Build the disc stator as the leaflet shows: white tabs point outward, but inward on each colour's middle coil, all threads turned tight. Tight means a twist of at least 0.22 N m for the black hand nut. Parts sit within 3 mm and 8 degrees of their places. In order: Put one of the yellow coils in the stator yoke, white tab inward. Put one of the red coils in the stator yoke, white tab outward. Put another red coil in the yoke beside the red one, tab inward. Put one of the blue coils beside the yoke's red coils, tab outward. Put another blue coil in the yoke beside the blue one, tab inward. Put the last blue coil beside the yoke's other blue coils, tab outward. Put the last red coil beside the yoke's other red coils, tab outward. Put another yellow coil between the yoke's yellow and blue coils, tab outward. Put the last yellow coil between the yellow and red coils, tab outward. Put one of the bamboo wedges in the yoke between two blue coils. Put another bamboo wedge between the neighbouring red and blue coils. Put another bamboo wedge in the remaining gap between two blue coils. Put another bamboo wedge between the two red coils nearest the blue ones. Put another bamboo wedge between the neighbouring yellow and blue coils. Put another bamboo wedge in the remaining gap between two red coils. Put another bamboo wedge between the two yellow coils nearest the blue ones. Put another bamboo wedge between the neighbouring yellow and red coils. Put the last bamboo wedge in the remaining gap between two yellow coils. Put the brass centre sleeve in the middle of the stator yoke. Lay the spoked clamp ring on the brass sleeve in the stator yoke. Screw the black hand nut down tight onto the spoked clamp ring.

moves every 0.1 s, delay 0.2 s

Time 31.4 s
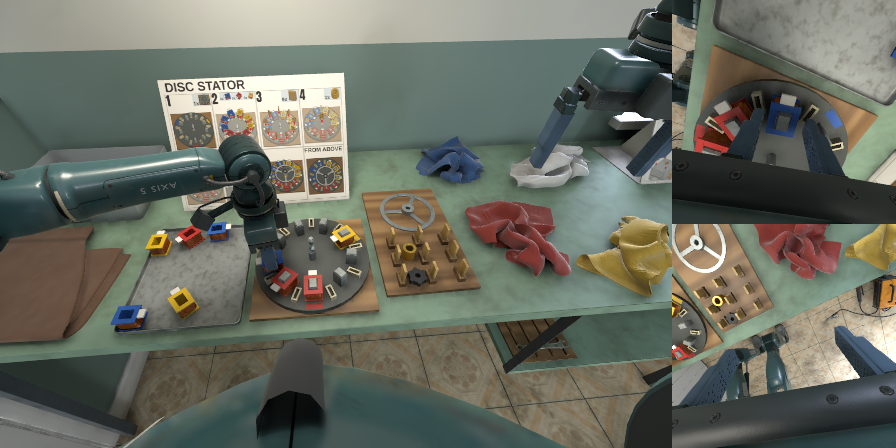C546 R578559329500600500599500485110e615499263 L463613338500600500475500597045e401550296

L457501530500503500500
L453505533500503501500
L454505532500502501500
L459506529500502500500
L465508524500502500500
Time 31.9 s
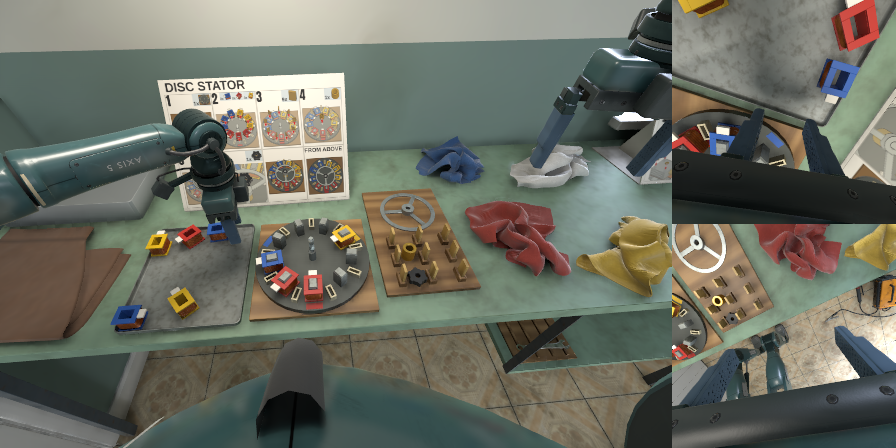C546 R578559329500600500599500485110e615499263 L441612354500600500479500598045e397549294

L476509517
L487509509
L495506504501500501500
hold
hold
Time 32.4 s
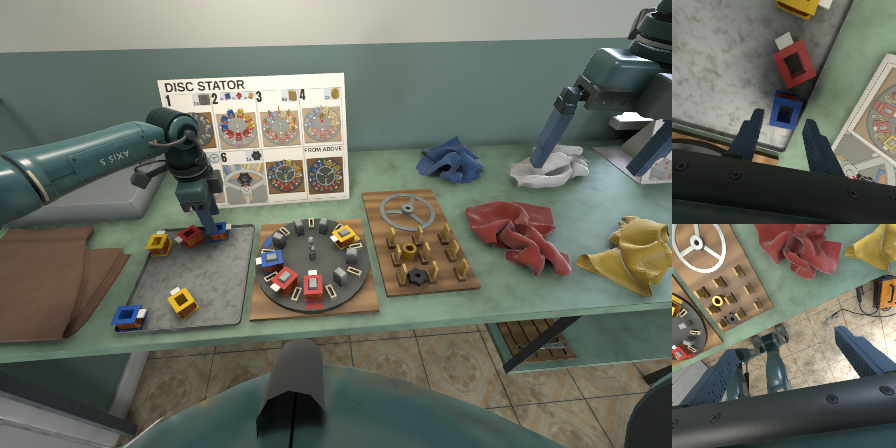C546 R578559329500600500599500485110e615499263 L429616362500600500481500598045e399551294

hold
hold
L500507500
L500513500
L500516499
L500514500
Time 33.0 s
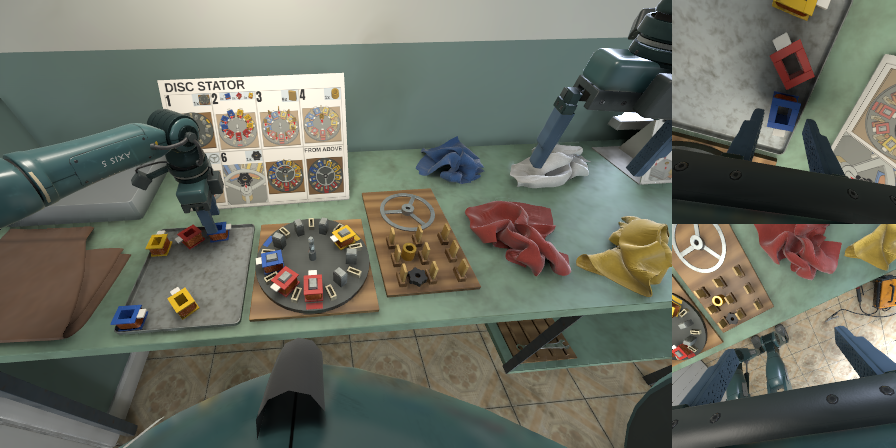C546 R578559329500600500599500485110e615499263 L429618362500600500481500598045e399552295

L500510500
L501506500500500500477
hold
hold
hold
